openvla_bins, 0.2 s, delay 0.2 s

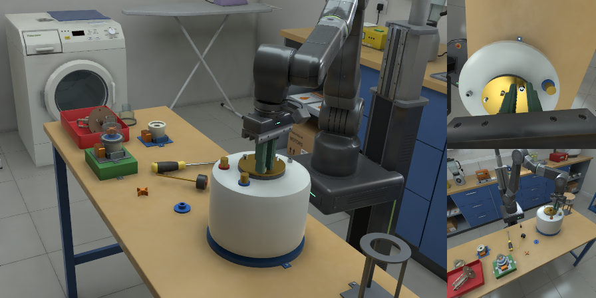R 88 36 1094, -5 91 42, -71 26 -65, 16. Camera 698, 5 -91 -42

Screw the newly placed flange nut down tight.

129 128 128 133 47 91 37
